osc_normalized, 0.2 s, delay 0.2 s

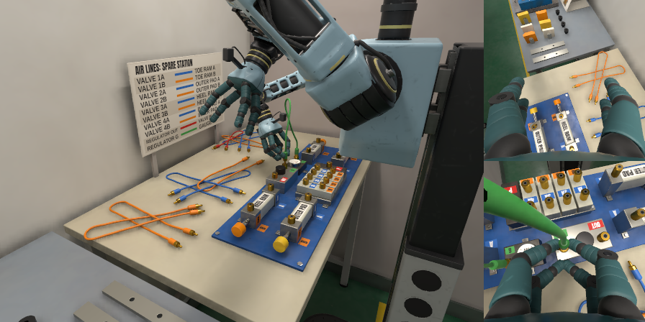R 356 -151 95, -55 16 -82, 26 97 2, 7, tips 19 -12 130, 19 11 130, -19 3 130, -19 -6 130. L 346 202 314, 22 60 -77, 94 -35 0, 112, tips 19 66 131, 19 -66 131, -19 -66 131, -19 66 131. Base. Camera -11 738 495, 47 -79 -40, -86 -50 -2

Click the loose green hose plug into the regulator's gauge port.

[-0.002, 0.001, -0.023, 0.000, 0.000, 0.000, 1.00, 0.000, 0.000, 0.000, 0.000, 0.000, 0.000, 0.000, 0.000, 0.000, 0.000, 0.000, 0.000, 0.000, 0.000, 0.000, 0.000, 0.000, 0.000, -1.00, 0.000, 0.000, 0.000, 0.000, 0.000, 0.000, 0.000, 0.000, 0.000, 0.000, 0.000, 0.000, 0.000, 0.000, 0.000]
